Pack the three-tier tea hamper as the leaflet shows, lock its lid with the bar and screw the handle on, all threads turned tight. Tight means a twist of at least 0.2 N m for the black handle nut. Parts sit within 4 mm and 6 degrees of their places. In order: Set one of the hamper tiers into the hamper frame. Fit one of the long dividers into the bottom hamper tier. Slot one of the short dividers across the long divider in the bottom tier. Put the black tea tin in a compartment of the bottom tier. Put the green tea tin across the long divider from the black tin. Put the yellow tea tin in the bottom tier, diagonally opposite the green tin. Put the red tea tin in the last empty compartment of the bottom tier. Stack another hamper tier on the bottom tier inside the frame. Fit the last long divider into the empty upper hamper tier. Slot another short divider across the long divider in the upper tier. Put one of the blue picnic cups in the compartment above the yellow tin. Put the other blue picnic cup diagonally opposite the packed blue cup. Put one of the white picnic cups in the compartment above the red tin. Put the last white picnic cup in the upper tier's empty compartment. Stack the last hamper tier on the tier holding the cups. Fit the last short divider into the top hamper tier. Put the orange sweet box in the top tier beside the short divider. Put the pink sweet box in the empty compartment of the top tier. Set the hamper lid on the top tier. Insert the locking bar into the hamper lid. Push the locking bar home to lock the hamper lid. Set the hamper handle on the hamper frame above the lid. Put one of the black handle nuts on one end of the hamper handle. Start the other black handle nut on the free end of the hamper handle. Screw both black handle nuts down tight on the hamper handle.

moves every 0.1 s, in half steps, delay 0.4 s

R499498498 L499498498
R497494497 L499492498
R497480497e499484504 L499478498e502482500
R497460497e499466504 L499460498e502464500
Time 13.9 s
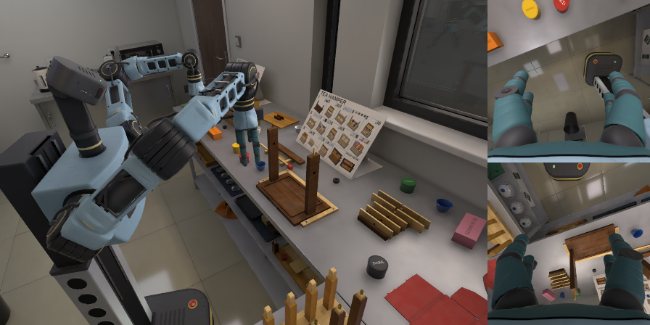C533 R496608430500600500485500599112t519434631i519566631m481566631r481434631e459566364 L445615532500600500515500401112t519566631i519434631m481434631r481566631e369568522

R499442498e499450504 L497442497e502448500
R499434498e499442504 L497434497e502442500
R499438498e501442502 L497438497e502440500
R499452498e502446499 L499452498e501446502
L499472498
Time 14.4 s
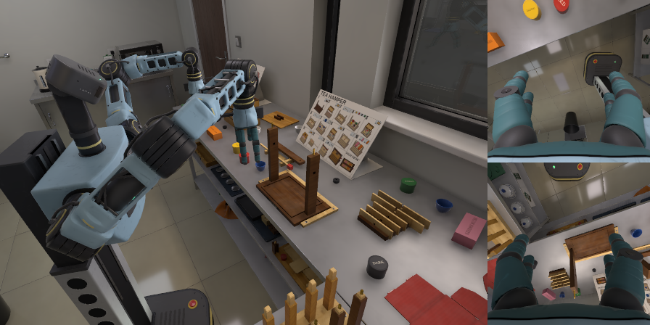C533 R496605430500600500485500599112t519434631i519566631m481566631r481434631e459565364 L445613532500600500515500401112t519566631i519434631m481434631r481566631e369566522

hold
hold
hold
R496502466
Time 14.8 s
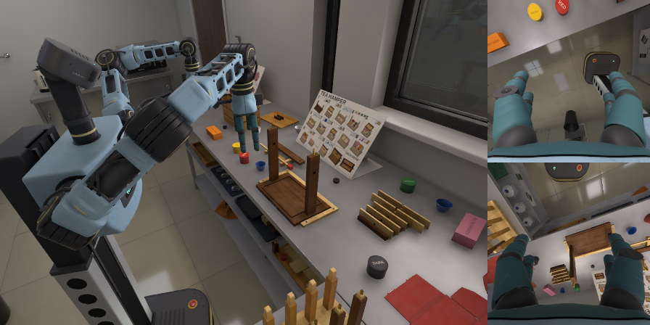C533 R496596430500600500485500599112t519434631i519566631m481566631r481434631e459556365 L445604532500600500515500401112t519566631i519434631m481434631r481566631e369557522

R494508433
R492516389e503492387
R492520356e495496361
R492524338e485504348
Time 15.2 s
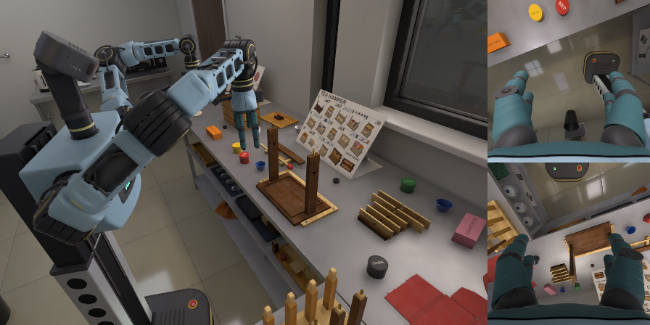C533 R496595430500600500485500599112t519434631i519566631m481566631r481434631e459553364 L445602532500600500515500401112t519566631i519434631m481434631r481566631e369555522

R490526329e476514346
R490526329e468524352
R490528329e458534358
R490526327e452544365
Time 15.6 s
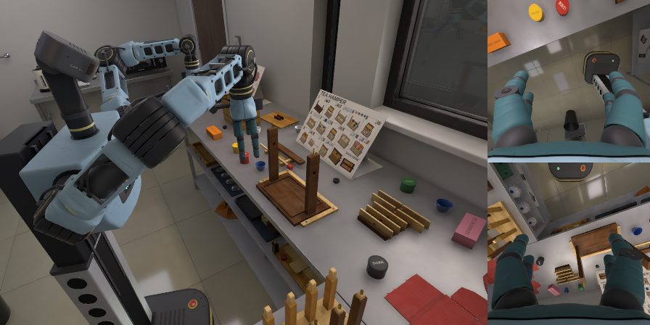C533 R496597418501600500485500599112t519434631i519566631m481566631r481434631e460552350 L445602533500600500515500401112t519566631i519434631m481434631r481566631e369555522

R490528327e445552371
R490528327e440560381
R489528331e437564394
R491524352e443560414
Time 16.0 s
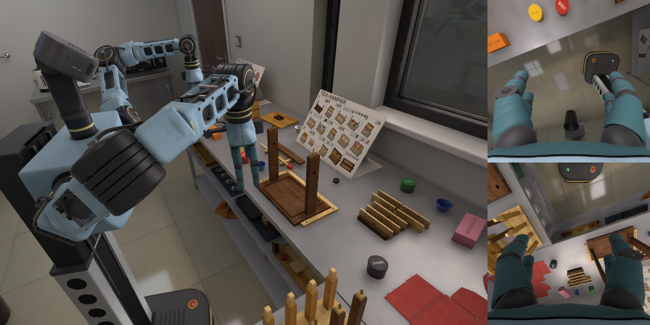C533 R495601392501600501485499599112t519434631i519566631m481566631r481434631e455555326 L445602532500600500515500401112t519566631i519434631m481434631r481566631e369555523

R492520381
R494512422 L498498500
hold
hold
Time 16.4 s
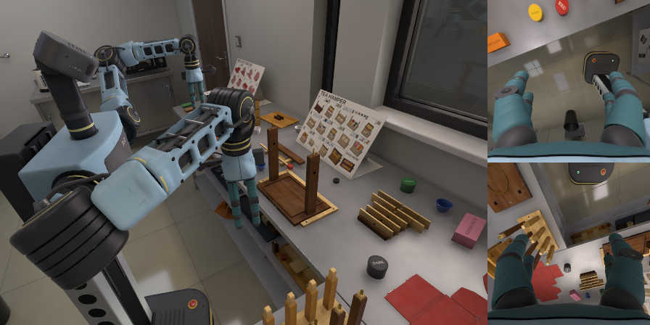C533 R493605366501600501485499599112t519434631i519566631m481566631r481434631e446564306 L445602532500600500515500401112t519566631i519434631m481434631r481566631e369555523

hold
hold
hold
hold
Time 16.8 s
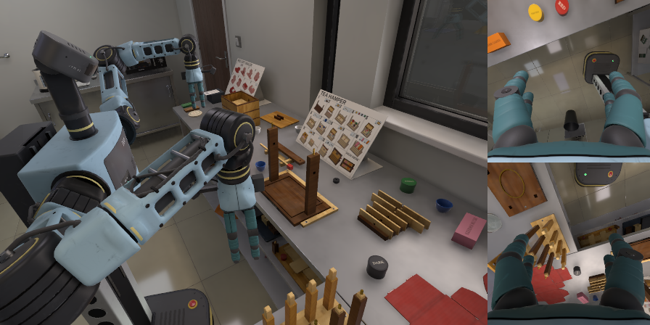C533 R492608351500600501485499599112t519434631i519566631m481566631r481434631e439570298 L445602532500600500515500401112t519566631i519434631m481434631r481566631e369554523

hold
hold
R497498497
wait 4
B503502500
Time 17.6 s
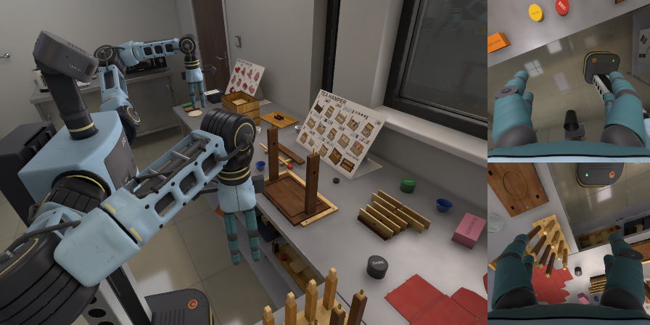C533 R492608350500600500485500599112t519434631i519566631m481566631r481434631e439570298 L445602532500600500515500401112t519566631i519434631m481434631r481566631e369554523

B510509500
B521519499
B532529499
B540536498
B545541498
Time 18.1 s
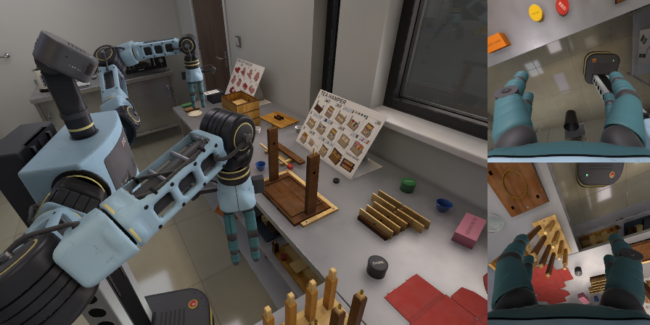C533 R492607350500600500485500599112t519434631i519566631m481566631r481434631e439571298 L445602532500600500515500401112t519566631i519434631m481434631r481566631e369554523

B547542498
B546541499
B542537499
B535531499
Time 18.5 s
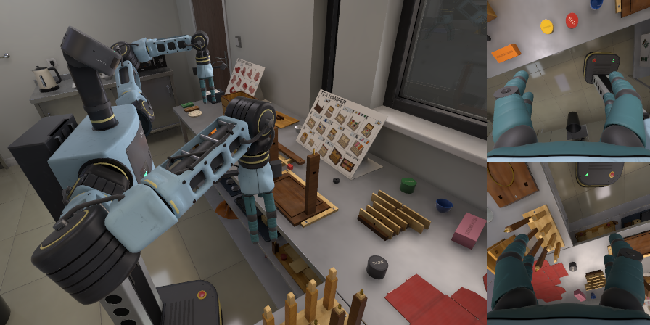C533 R504607364500600500486500599112t519434631i519566631m481566631r481434631e449570310 L457602546500600500515500401112t519566631i519434631m481434631r481566631e380555535

B525522499
B513512499
hold
hold
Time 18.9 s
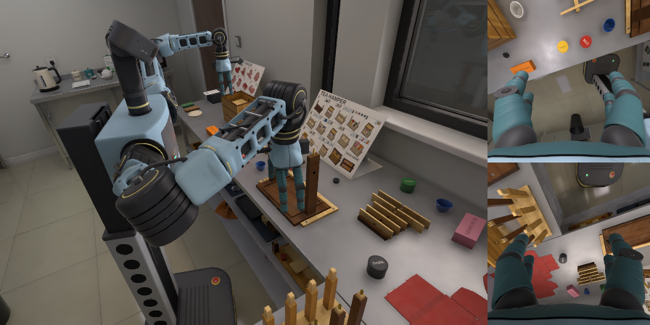C533 R520608383500600500486500599112t519434631i519566631m481566631r481434631e464571329 L474602565500600500514500401112t519566631i519434631m481434631r481566631e396554554

hold
hold
hold
hold
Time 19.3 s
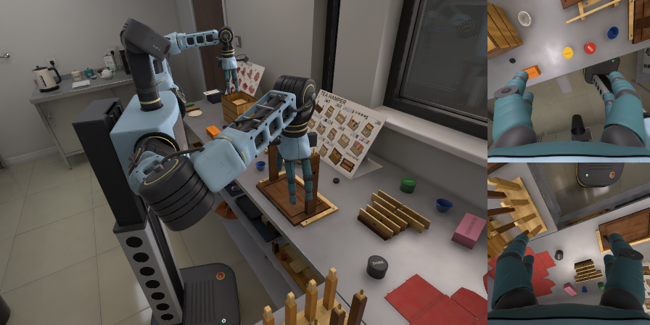C533 R523607387500600500486500599112t519434631i519566631m481566631r481434631e469571335 L478602570500600500514500401112t519566631i519434631m481434631r481566631e401554561

hold
hold
hold
hold
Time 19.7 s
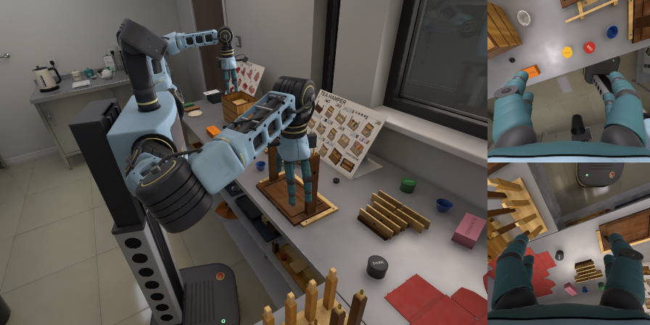C533 R524608387500600500486500599112t519434631i519566631m481566631r481434631e470571336 L478602570500600500514500401112t519566631i519434631m481434631r481566631e402554561

hold
hold
hold
L491510527496480499500t500493500i500507500m500507500r500493500
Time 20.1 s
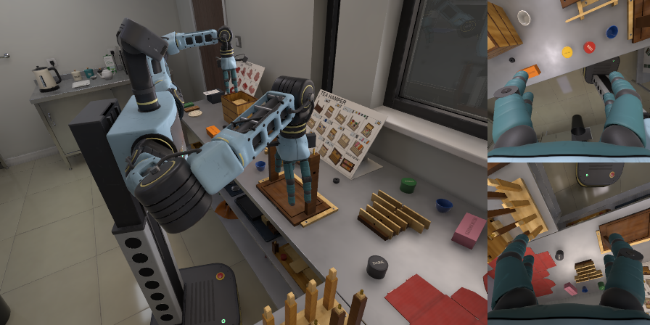C533 R523607387500600500486500599112t519434631i519566631m481566631r481434631e470571335 L478602570500600500514500401112t519566631i519434631m481434631r481566631e402554561

L487524561492460498500t500488500i500512500m500512500r500488500
L481542602487432495500t500488500i500512500m500512500r500488500
L476556632483412492500t500489500i500511500m500511500r500489500
L472564652484398490500t500489500i500511500m500511500r500489500
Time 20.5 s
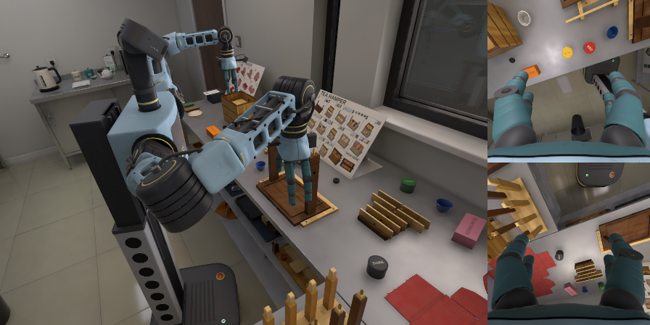C533 R523608387500600500486500599112t519434631i519566631m481566631r481434631e470571336 L478602570500600500514500401112t519566631i519434631m481434631r481566631e402554561

L468568659484394488500t500489500i500511500m500511500r500489500
L465568660487392485500t500489500i500511500m500511500r500489500e509528521
L466568658490390483500t500489500i500511500m500511500r500489500
L466566658492390482500t500489500i500511500m500511500r500489500
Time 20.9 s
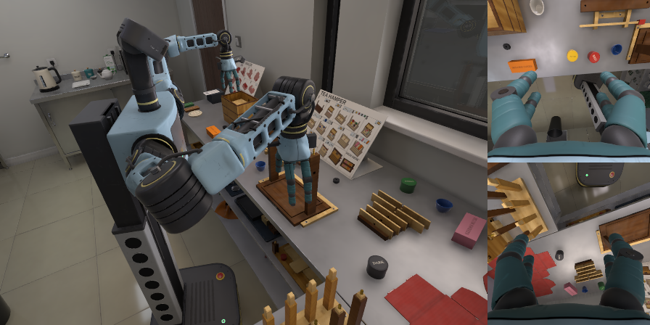C533 R523608387500600500486500599112t519434631i519566631m481566631r481434631e470571335 L476608585504600493547492412088t519551631i519447631m481447631r481553631e402557563

L468568659496390481500t500488500i500511500m500511500r500489500
L467568661499390479500t500488500i500512500m500512500r500488500
L468568659503390478500t500495500i500512500m500512500r500488500
L469566653505392479500t500494500i500506500m500506500r500494500
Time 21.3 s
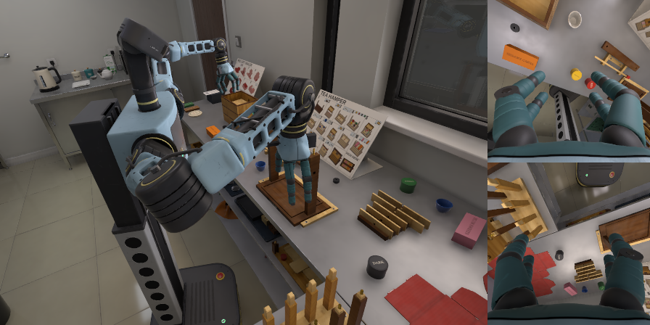C533 R523607387500600500486500599112t519434631i519566631m481566631r481434631e470571335 L472619609517598489586480453062t519538631i519460631m481460631r481540631e403562566

L472564641509400482500i500506500m500506500r500494500
L478560608510422486500t500493499i500508498m500508498r500492498
L484554574509446490500t500498499i500502499m500502499r500498499
L491536539i500501500m500501500r500499500
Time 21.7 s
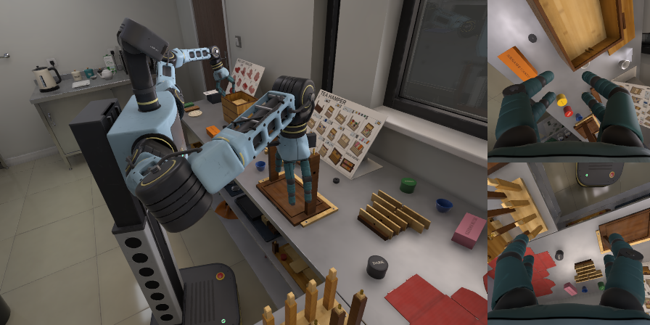C533 R523607387500600500486500599112t519434631i519566631m481566631r481434631e470571335 L468629634531595501595469507038t519527631i519473632m481473632r481527632e406570571

L494520517t500502500
hold
L498500500502498500500
hold
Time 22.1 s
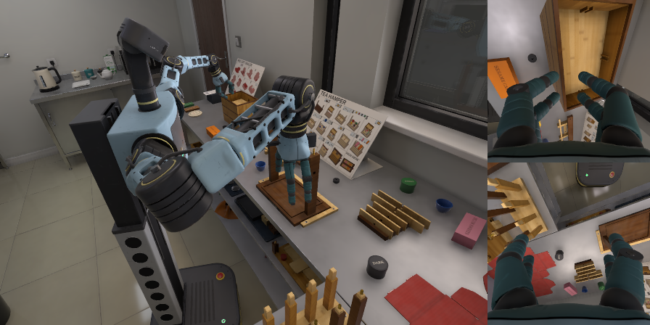C533 R523607387500600500486500599112t519434631i519566631m481566631r481434631e470571335 L465639651534593516582462543027t519521631i519478631m481478631r481522631e411578574

hold
hold
L499498498
hold
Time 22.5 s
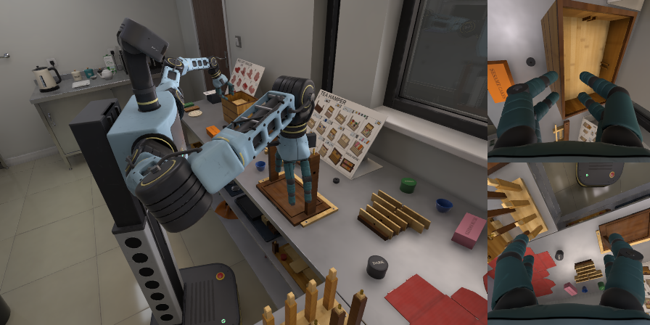C533 R523607387500600500486500599112t519434631i519566631m481566631r481434631e470571335 L465641653534592519580461545030t519523631i519477631m481477631r481523631e411580574

hold
L497496495
hold
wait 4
Le493516502
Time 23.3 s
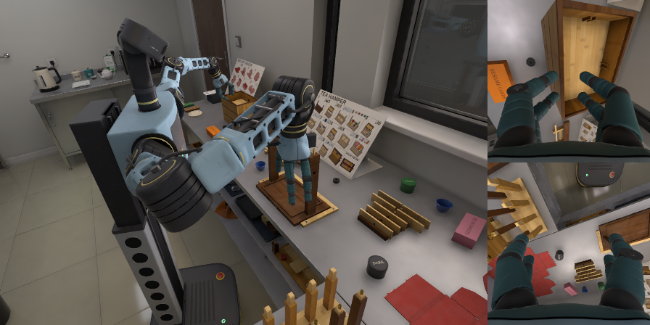C533 R523608387500600500486500599112t519434631i519566631m481566631r481434631e470571335 L465640653534592519580461545030t519523631i519477631m481477631r481523631e411579574

Le487528503
Le485536504
Le487534503
Le493530504
Le493530502
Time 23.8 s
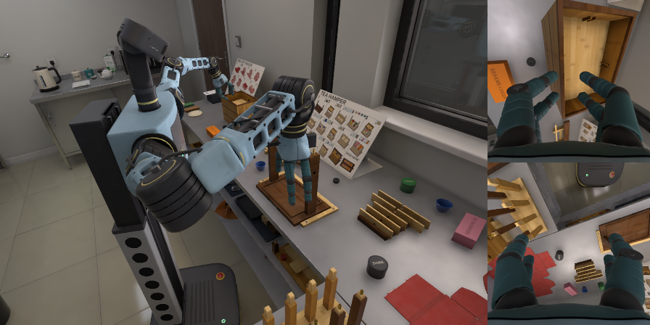C533 R523608387500600500486500599112t519434631i519566631m481566631r481434631e470571336 L465640652534592519580461545030t519523631i519477631m481477631r481523631e411579574

Le495530503
hold
L499500498t500496501i500505500m500505500r500495500e496526501
L499520498i500506500m500506500r500494500
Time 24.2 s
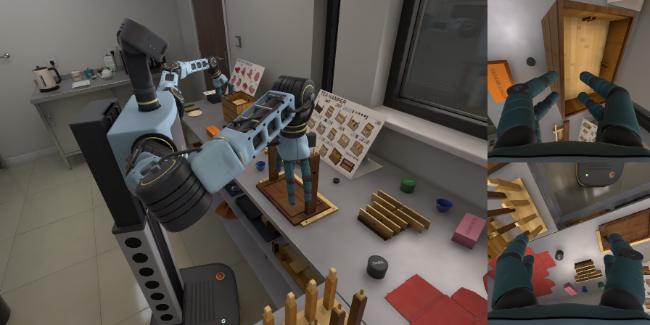C533 R523607387500600500486500599112t519434631i519566631m481566631r481434631e470571335 L465640652534592519580461545030t519523631i519477631m481477631r481523631e409584575

L499544496t500495500
L499564496t500494500i500506500m500506500r500494500
L499568496t500494500i500506500m500506500r500494500
L497550497t500494500i500506500m500506500r500494500
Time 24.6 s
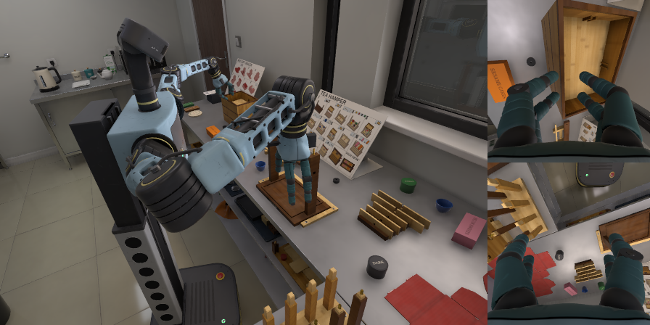C533 R523607387500600500486500599112t519434631i519566631m481566631r481434631e470571336 L465641652534592519580461545027t519522631i519479631m481479631r481521631e408588575

L497528497t500494500i500506500m500506500r500494500
Lt500494500i500506500m500506500r500494500
Lt500494500i500506500m500506500r500494500
Lt500495498i500507497m500507497r500492497
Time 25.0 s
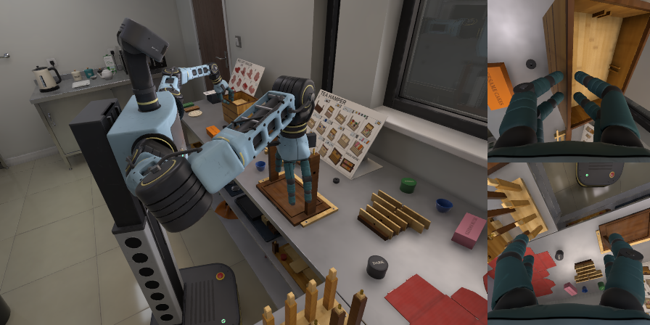C533 R523607387500600500486500599112t519434631i519566631m481566631r481434631e470571336 L465650652534592519580461545013t519515632i519485631m481485631r481515631e408591575

Lt500484491i500522487m500522487r500476486
Lt500475484i500535475m500535475r500464474
Lt500472481i500538470m500538470r500461468
Lt500473482i500536472m500536472r500461469
L499494498
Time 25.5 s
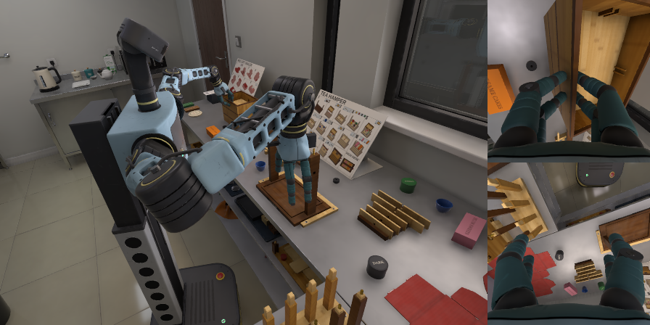C533 R523608387500600500486500599112t519434631i519566631m481566631r481434631e470571335 L465652652534592519580461545005t519511633i519490632m481490632r481511632e408591575

L499474494i500535473m500535473
L506452485
L524436452
L547436415
L566448378e445470482
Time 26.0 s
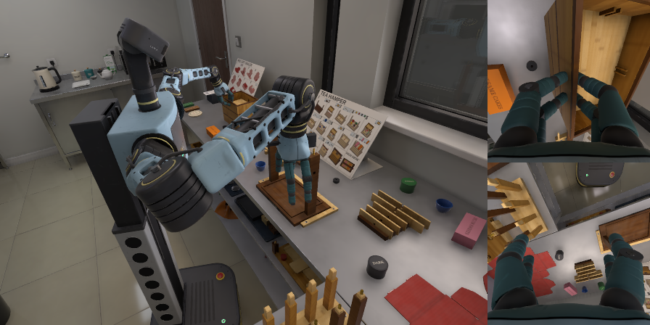C533 R523607387500600500486500599112t519434631i519566631m481566631r481434631e470571335 L465653652533592519580462545001t519510631i519492630m481492630r481509631e409591576

L582466357
L589482345
L592492339
L593496337
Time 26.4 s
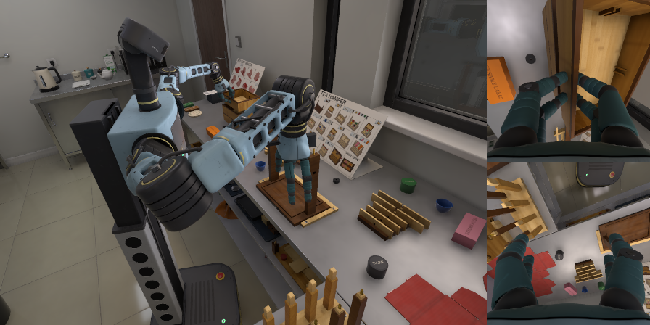C533 R523607387500600500486500599112t519434631i519566631m481566631r481434631e470571335 L468646647533592519580462546001t519509631i519492630m481492630r481509631e404588574

L591496337
L591496337
L591496337499502496500
L593496337
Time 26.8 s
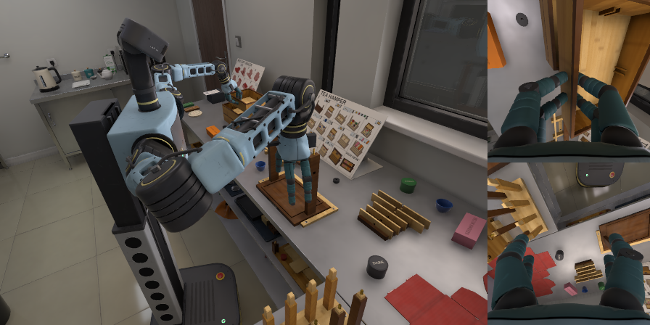C533 R523608387500600500486500599112t519434631i519566631m481566631r481434631e470571336 L481642625533592520580462545001t519509631i519492630m481492630r481509631e399584572

L593496337
L592494339499502498500
L590494339
L590494339
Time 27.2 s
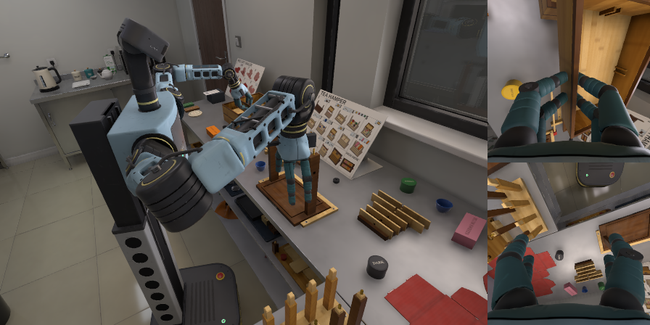C533 R523607387500600500486500599112t519434631i519566631m481566631r481434631e470571336 L495642601533592520580462545001t519509631i519492630m481492630r481509631e402584573

L590494339501502496500e638566492
L592494339
L592494339501502496500
L590494339e652542448
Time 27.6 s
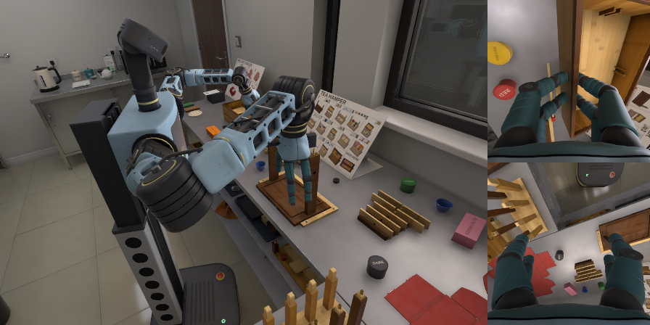C533 R523608387500600500486500599112t519434631i519566631m481566631r481434631e470571336 L509642576533593519581462545001t519509631i519492630m481492630r481509631e415592576

L590496341i500535474m500535474r500461468
L590494341
L588494340
L589494338501502496500
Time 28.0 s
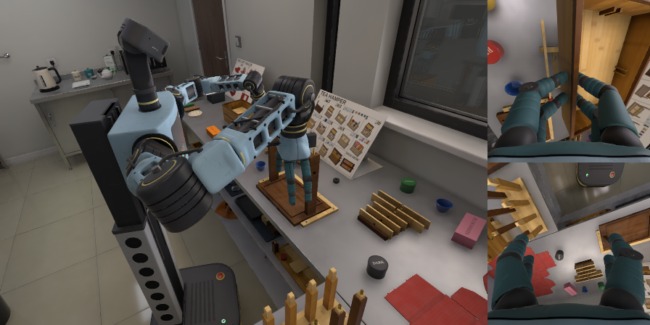C533 R523608387500600500486500599112t519434631i519566631m481566631r481434631e470571335 L523642552533592519581462545001t519510631i519492630m481492630r481509631e437603574

L589496338
L587496338
L580496338
L548496337
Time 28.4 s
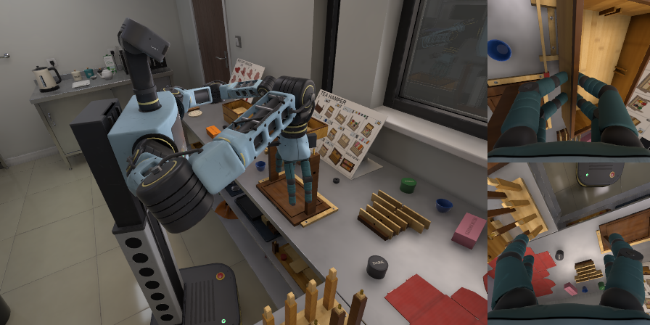C533 R524608387500600500486500599112t519434631i519566631m481566631r481434631e470571335 L538642527533593519581462545001t519510631i519492630m481492630r481509631e460608562

L508496339
L449496354
L401496375e515492463
L363498393e505476495
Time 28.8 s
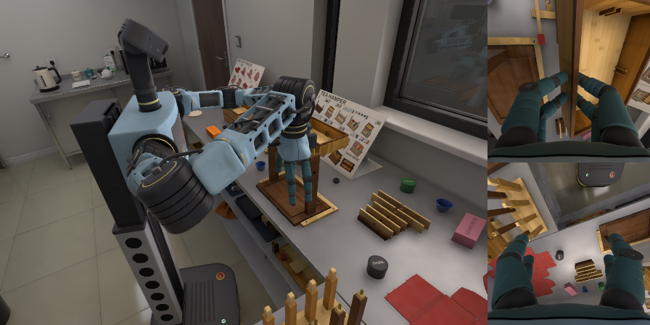C533 R524608387500600500486500599112t519434631i519566631m481566631r481434631e470571335 L552642502533593519581462544001t519509631i519492630m481492630r481509631e478608542

L347504408e505452503
L350534423e507458498
L362568432e505490487
L396610452m500532477r500459466e501526486
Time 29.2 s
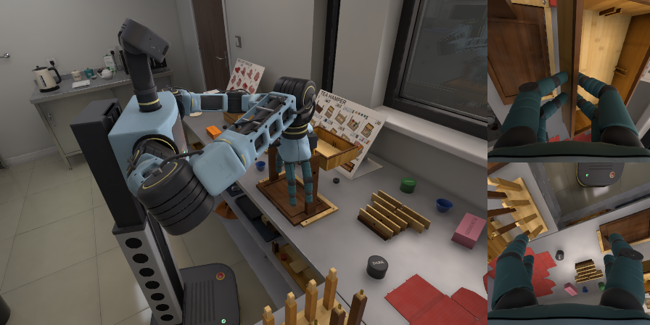C533 R524608386500600500486500599112t519434631i519566631m481566631r481434631e469571335 L549641478534592519581461544001t519510631i519492630m481492630r481509631e485607528

L433640469
L466642488
L482624498
L489584502
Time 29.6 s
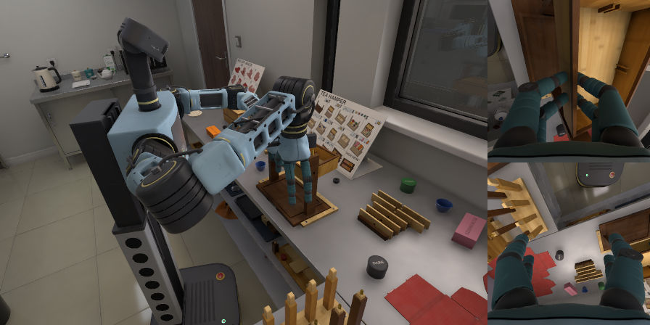C533 R523608387500600500486500599112t519434631i519566631m481566631r481434631e470571335 L527645465536592519580460544001t519509630i519492630m481494629r481511632e486602528

hold
Li500535475m500532477r500459465
hold
hold
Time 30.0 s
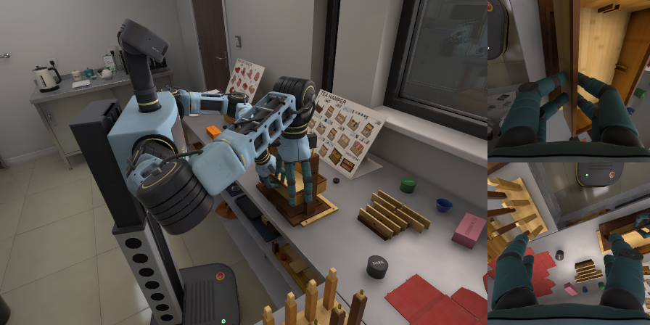C533 R524608387500600500486500599112t519434631i519566631m481566631r481434631e470571335 L519666461534592519581461544001t519509630i519492630m481494629r481511632e485610525

hold
hold
hold
L497496503
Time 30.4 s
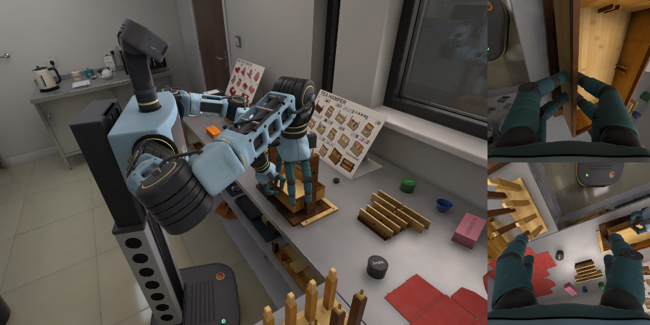C533 R523608387500600500486500599112t519434631i519566631m481566631r481434631e470571335 L518672461534592518581461544001t519509630i519492630m481494629r481510631e484612525

L497498505
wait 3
L498496501
Lt500474483m500531478r500458464
L498496501501500496500
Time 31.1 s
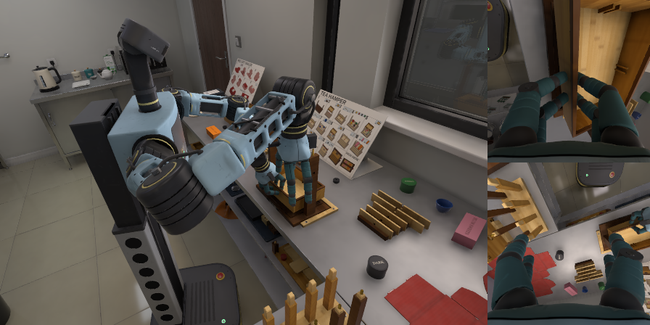C533 R524608387500600500486500599112t519434631i519566631m481566631r481434631e470571335 L518672461534592518581461544001t519509630i519492630m481494629r481510631e484612526

L498498501500502498500
L494506501498506500500
L492512500498510501500
L492516500495508503500
L494514499493506504500
L495510497493502504500
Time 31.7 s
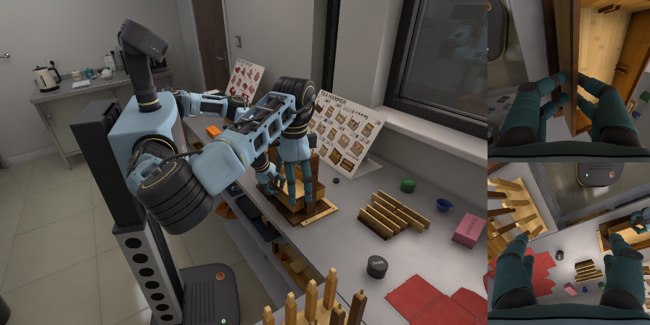C533 R524608387500600500486500599112t519434631i519566631m481566631r481434631e470571335 L519672461534592518581461544001t519509630i519492630m481494629r481510631e484612526

L497506497493500504500
L496502501
L496500507
L495500511
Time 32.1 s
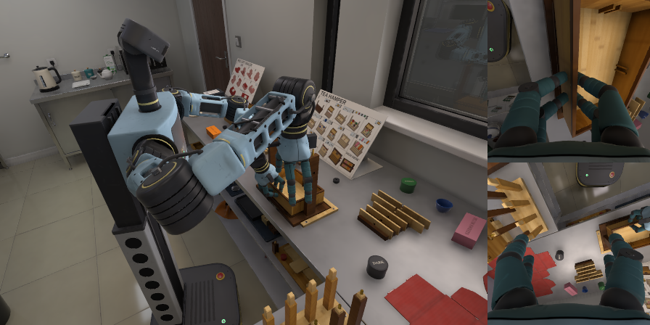C533 R524608387500600500486500599112t519434631i519566631m481566631r481434631e470571335 L518675461533593514584465541001t519509630i519492630m481494629r481510631e483613527

L499498514
L502498511502500500500
L504500509504500501500
L502502507504500499500
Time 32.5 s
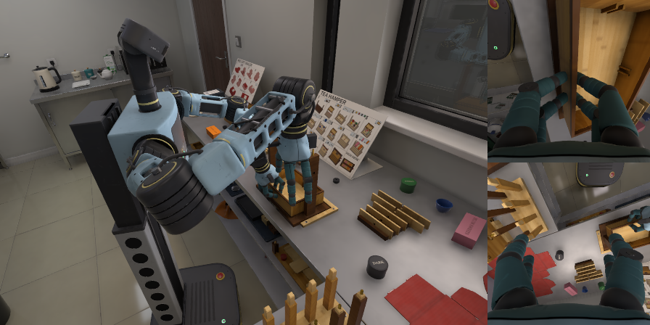C533 R524608387500600500486500599112t519434631i519566631m481566631r481434631e470571335 L517676461531595512585467542001t519509630i519492630m481493630r481510631e483614528

L501504506505500495500
L499504504506500493500
L500504502506500491500r500459463
hold
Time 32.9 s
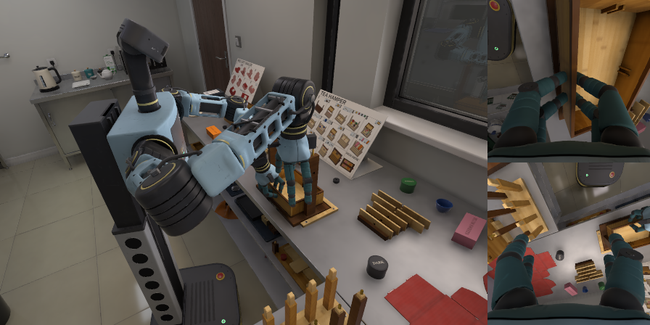C533 R523608386500600500486500599112t519434631i519566631m481566631r481434631e470571335 L517676461530595512585468542001t519509630i519492630m481493630r481509631e483614529

hold
hold
hold
Lt500484491i500523487m500521488r500471481
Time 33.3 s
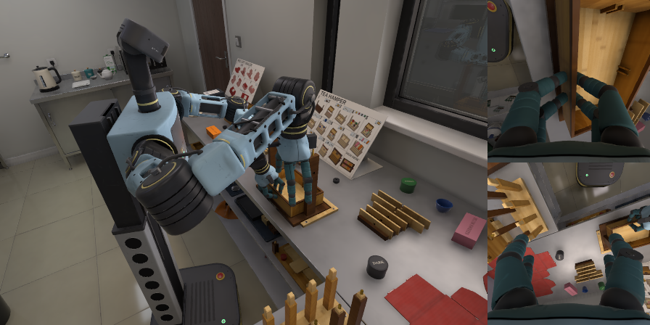C533 R523608387500600500486500599112t519434631i519566631m481566631r481434631e470571336 L517677461532594514584465541001t519509630i519492630m481493630r481509631e483614528

Lt500497499i500504499m500504499r500495498
Lt500502500i500498500m500498500r500502500
L499494504t500504500i500497500m500496500r500504500
L499464504500500500500t500507500i500493500m500492500r500508500
L491426504t500509500i500492500m500491500r500509499
L467386517496500501500t500506501i500492500m500492501r500506500
L437364532494500501500i500496501m500496501r500502500
